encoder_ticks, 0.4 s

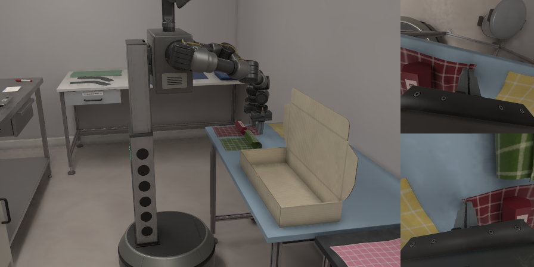R joints 75 -14 -116 43 -61 7 66, 560 37 14, 1 5 -100, -100 5 -1, 2. L joints 79 16 -115 71 -57 1 54, 568 176 14, 0 -5 -100, 100 -4 0, 2. Torso joints 814. Base. Camera -221 -1989 776, 20 92 -34, 98 -21 -1
2907,1886,724,2542,1354,2126,2794,2,2948,2235,734,2850,1397,2058,2659,2,814,0,0,2048

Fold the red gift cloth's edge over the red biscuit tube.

2954,1932,748,2694,1344,2079,2877,3,2980,2278,756,2957,1375,2017,2705,3,814,0,0,2048
